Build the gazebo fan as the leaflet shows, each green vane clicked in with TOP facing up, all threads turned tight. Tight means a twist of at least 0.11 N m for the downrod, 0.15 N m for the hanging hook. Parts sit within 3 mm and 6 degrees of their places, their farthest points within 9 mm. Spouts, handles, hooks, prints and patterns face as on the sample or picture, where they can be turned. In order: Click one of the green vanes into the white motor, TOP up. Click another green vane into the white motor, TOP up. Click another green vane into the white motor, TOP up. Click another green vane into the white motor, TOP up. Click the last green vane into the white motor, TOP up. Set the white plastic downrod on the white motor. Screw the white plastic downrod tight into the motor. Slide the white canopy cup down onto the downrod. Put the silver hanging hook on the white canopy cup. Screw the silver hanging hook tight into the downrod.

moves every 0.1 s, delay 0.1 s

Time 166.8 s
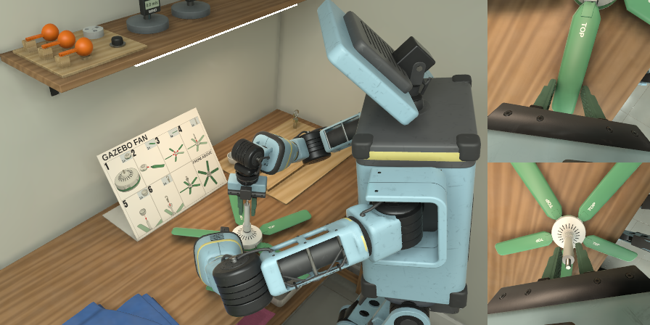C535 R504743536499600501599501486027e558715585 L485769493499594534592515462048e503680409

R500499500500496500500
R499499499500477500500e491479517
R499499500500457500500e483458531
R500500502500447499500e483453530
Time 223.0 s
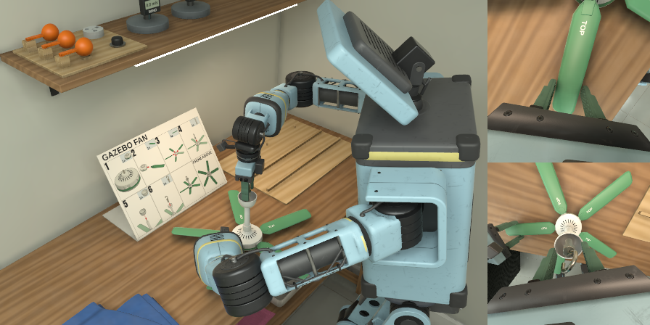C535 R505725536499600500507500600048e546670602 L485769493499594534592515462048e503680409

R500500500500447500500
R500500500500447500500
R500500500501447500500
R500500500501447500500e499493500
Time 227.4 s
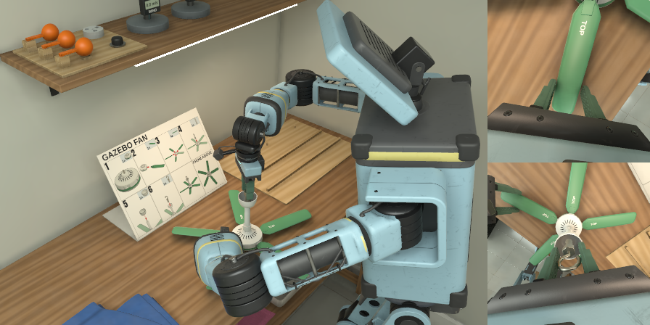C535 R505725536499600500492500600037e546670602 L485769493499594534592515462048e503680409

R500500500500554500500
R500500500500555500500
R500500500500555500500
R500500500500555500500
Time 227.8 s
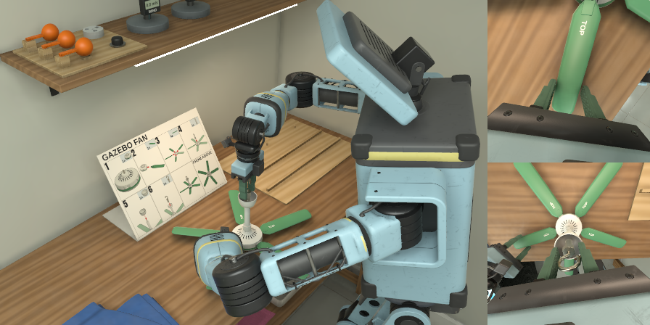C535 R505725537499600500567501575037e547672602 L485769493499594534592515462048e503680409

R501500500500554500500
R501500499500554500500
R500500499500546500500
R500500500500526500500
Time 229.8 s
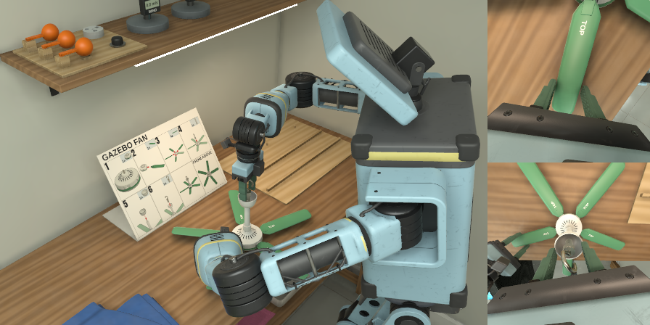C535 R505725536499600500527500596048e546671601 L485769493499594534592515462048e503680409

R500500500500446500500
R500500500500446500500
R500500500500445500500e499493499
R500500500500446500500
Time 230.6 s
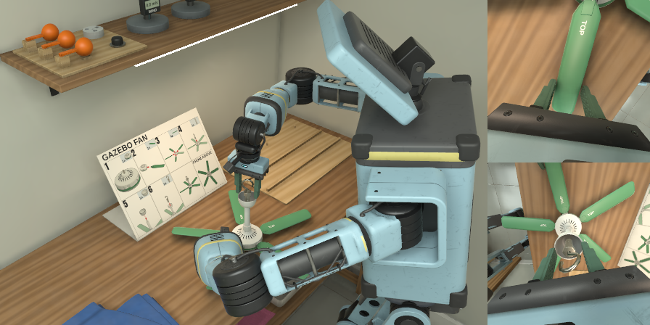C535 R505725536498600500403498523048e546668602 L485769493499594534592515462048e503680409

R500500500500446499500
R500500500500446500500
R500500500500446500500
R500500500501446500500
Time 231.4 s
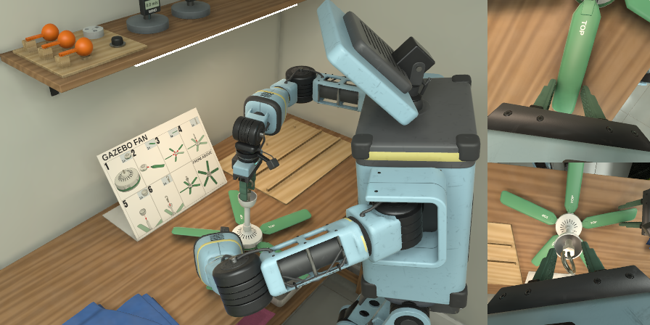C535 R505725537499600500481500402048e546666602 L485769493499594534592515462048e503680409

R500500500500445500500
R500500500501454500500
R500500500501475500500
R500500500500492500500
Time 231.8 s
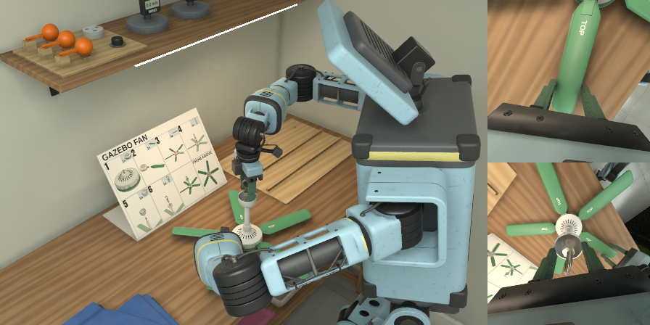C535 R505725536498600501542501409048e546665601 L485769493499594534592515462048e503680409

hold
R500500500500500500460
R500500500500500500460
R500500500500500500460
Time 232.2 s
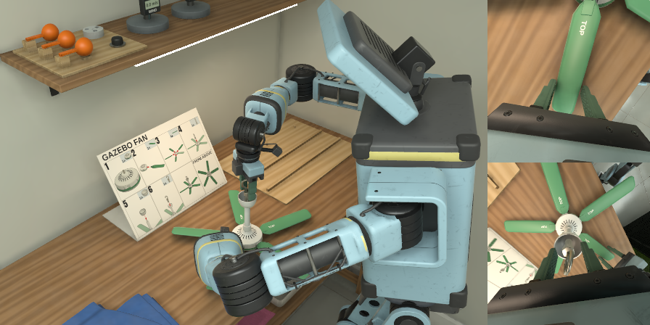C535 R505725536498600500543501410031e546665602 L485769493499594534592515462048e503680409

R500500500500501500469
hold
hold
R500500500500508500500
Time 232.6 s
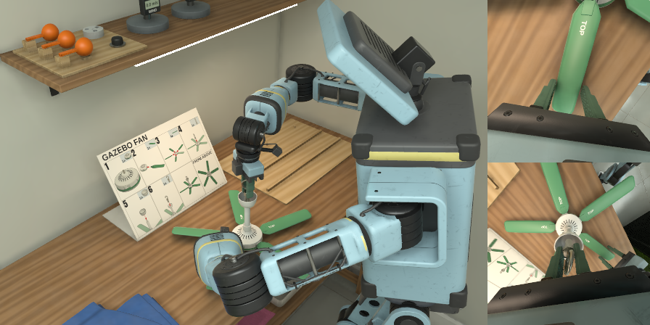C535 R505725537498600500542501409020e546665602 L485769493499594534592515462048e503680409

R500500500500529500500
R500500500500546500500
R500500500500553500500
R500500500500554500500
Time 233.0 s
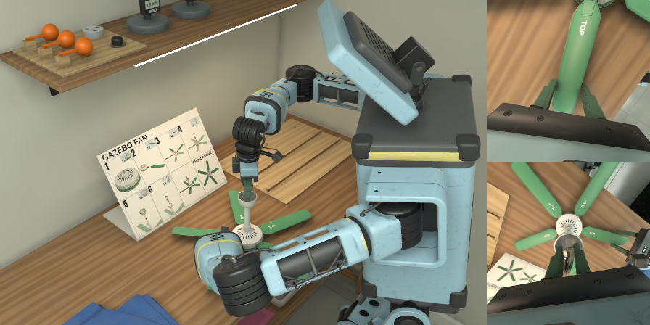C535 R505725537499600500486500401020e546666602 L485769493499594534592515462048e503680409

R500500500500554500500
R500500500500554501500e500499500
R500500500500555501500
R500500500500555501500
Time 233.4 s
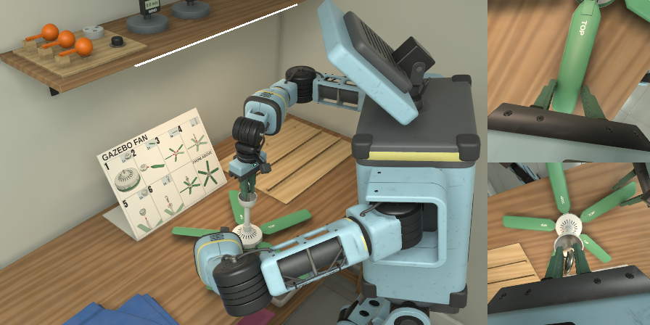C535 R505725536499600500419499442020e546667601 L485769493499594534592515462048e503680409

R500500500500554500500
R500500500500554501500
R500500500500554501500
R500500500500554501500
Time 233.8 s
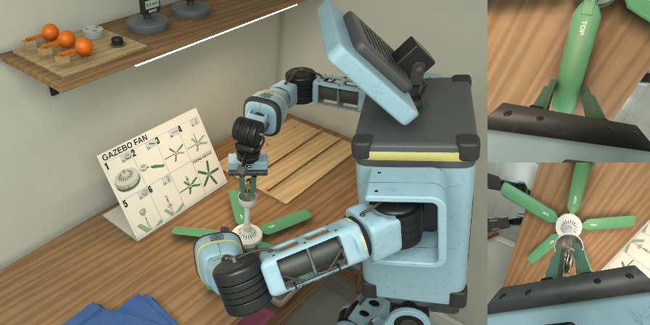C535 R505725536499600500402499518020e546668601 L485769493499594534592515462048e503680409

R500500500500555501500
R500500500500555501500
R499500500500554501500e500500500
R499500500500554501500
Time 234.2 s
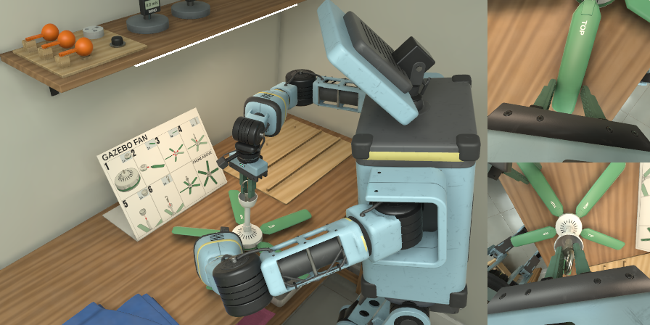C535 R505725536499600500445499583020e546669601 L485769493499594534592515462048e503680409

R500500500500554501500
R500500500500555501500
R500500500500555500500
R500500500500554500500
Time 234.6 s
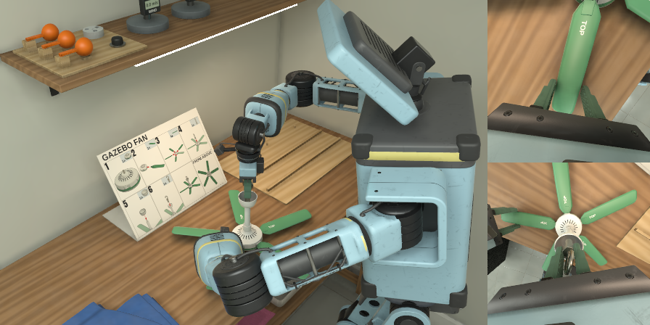C535 R505725537499600500522500597020e547671601 L485769493499594534592515462048e503680409

R500500500500554500500
R500500500500554500500
R500500500500554500500
R500500500500555500500
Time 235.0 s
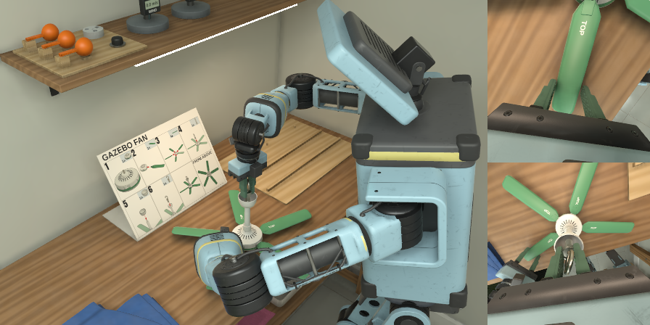C535 R505725537499600500585501552020e547673601 L485769493499594534592515462048e503680409

R500500499500555500500e500501500
R500500499500546500500
R500500500500525500500
hold
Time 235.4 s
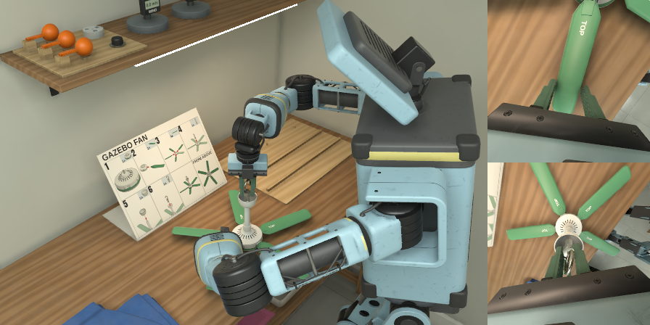C535 R505725537499600500600501493020e547673601 L485769493499594534592515462048e503680409

R500500500500501500500
hold
hold
R500500500500500500528
hold
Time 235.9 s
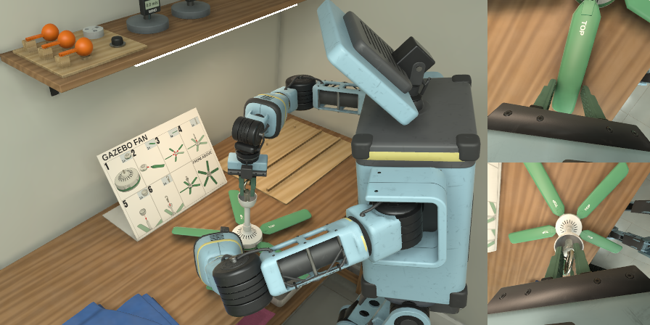C535 R505725537499600500600501492020e547674601 L485769493499594534592515462048e503680409

hold
hold
R500500500500491500500
R500500500500471500500
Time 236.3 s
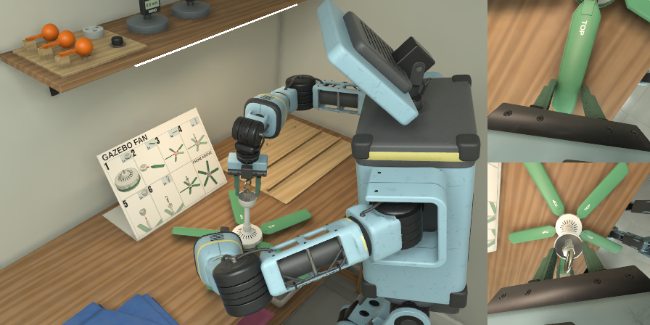C535 R505725537499600500600501493048e547673601 L485769493499594534592515462048e503680409

R500500500500454500500
R500500500500447500500
R500500500500446500500
R500500500501446500500
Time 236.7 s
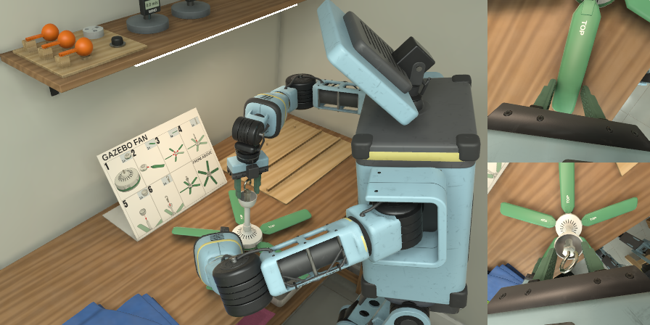C535 R505725536499600500583501556048e547672601 L485769493499594534592515462048e503680409

R500500500501445500500
R500500500500445500500
R500500500500446500500
R500500500500446500500e500493501
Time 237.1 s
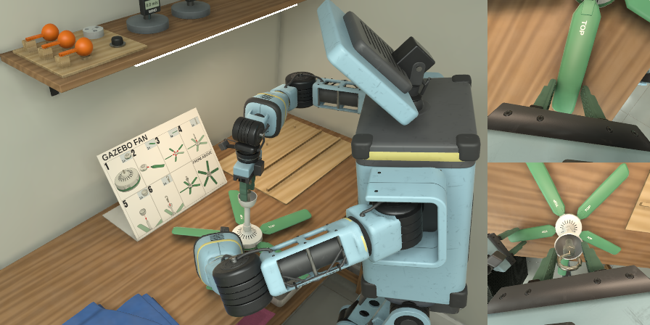C535 R505725537499600500517500599048e546671601 L485769493499594534592515462048e503680409

R500500500500446500500
R500499500500446500500
R501500500500446499500
R500500500500445499500
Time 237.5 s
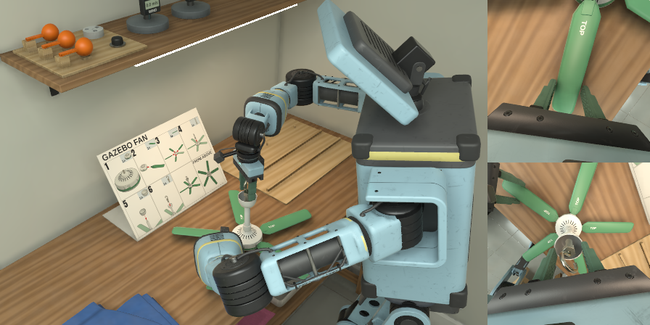C535 R505725536498600500441499581048e546669602 L485769493499594534592515462048e503680409

R500500500500445500500
R500500500500446500500
R500500500501446500500
R499500500500446500500
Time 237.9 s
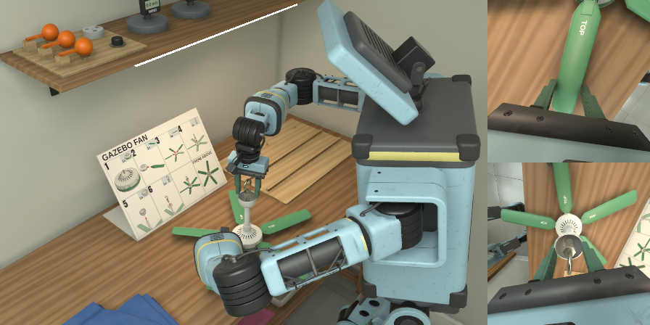C535 R505725537499600500401499513048e546668601 L485769493499594534592515462048e503680409

R499500500500445500500
R500500500500445500500
R501500500500446500500
R500500500501446500500e499494500
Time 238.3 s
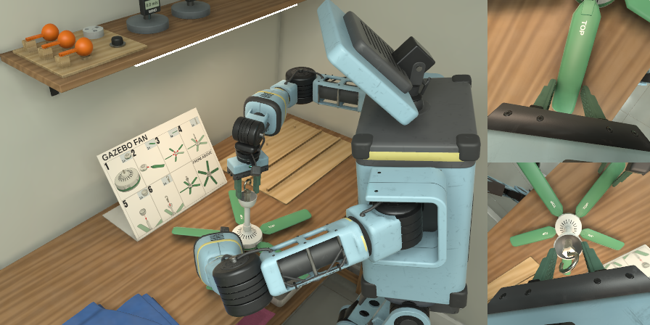C535 R505725536498600500422499437048e546667602 L485769493499594534592515462048e503680409

R500500500501446500500
R500500500500445499500
R500499500500445499500
R500499500500446500500
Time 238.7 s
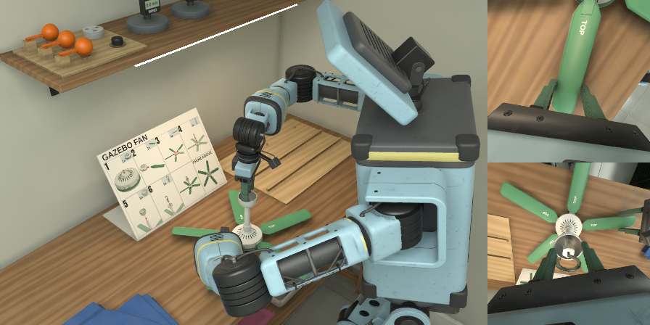C535 R505725537499600500492500400048e546666602 L485769493499594534592515462048e503680409

R500500500500454500500
R500500500501475500500
R500500500501492500500
R500500500500499500500
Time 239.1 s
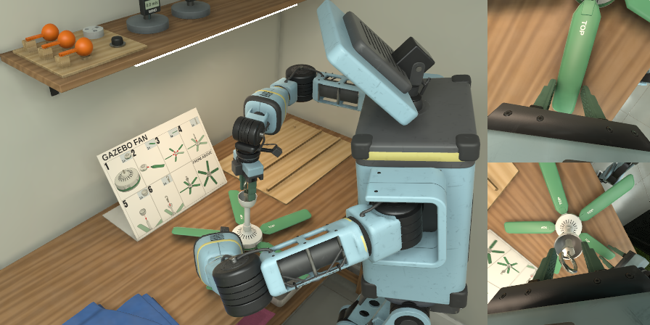C535 R505725536498600500543501410048e546665601 L485769493499594534592515463048e503680409

R500501500500500500460
R500500500500501500460
R500500500500500500461
hold
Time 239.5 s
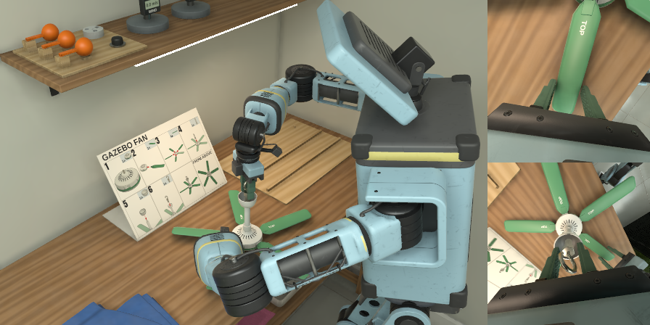C535 R505725536499600500543501410020e546666602 L485769493499594534592515462048e503680409

hold
hold
R500500500500509500500
R500500500500529500500
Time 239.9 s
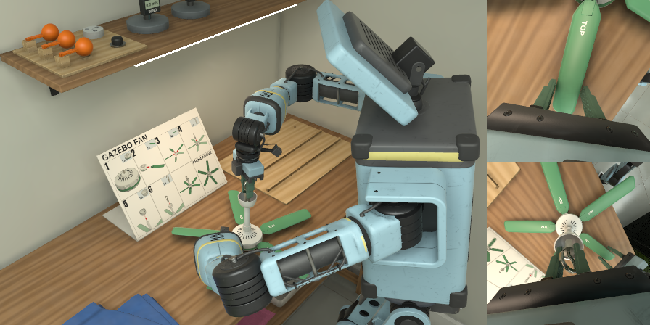C535 R505725537499600500539501408020e546666602 L485769493499594534592515462048e503680409

R500500500500547500500
R500500500500553500500
R500500500500554501500e500499500
R500500500500554501500
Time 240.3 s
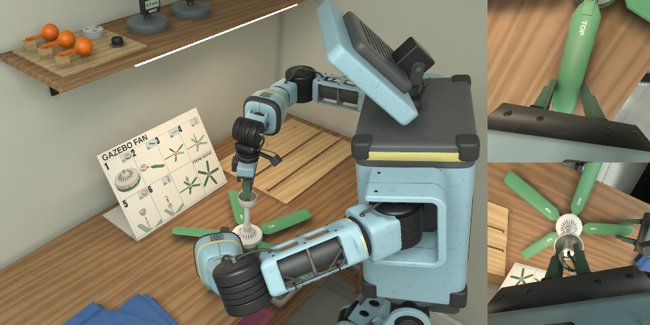C535 R505725537499600500467500406020e546666601 L485769493499594534592515462048e503680409

R500500500500555501500
R500500500500555501500
R500500500500555501500
R500500500500554501500
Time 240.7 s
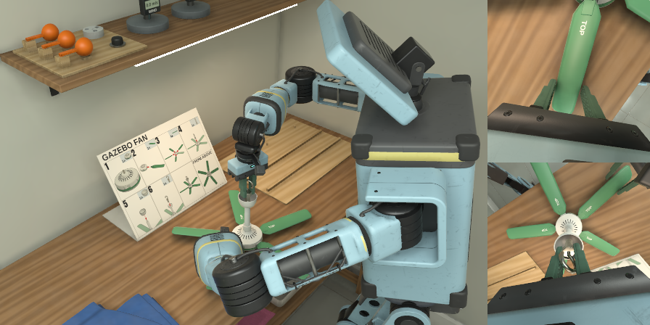C535 R505725537499600500409499459020e546667601 L485769493499594534592515462048e503680409

R500500500500554501500
R500500500500554501500
R499500500500555501500e501500500
R499500500500555501500
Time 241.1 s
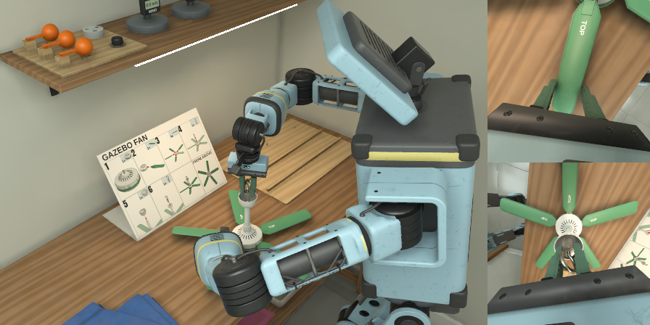C535 R505725536499600500407499537020e546668601 L485769493499594534592515462048e503680409

R500500500500554501500
R500500500500554501500
R500500500500554501500
R500500500500555501500
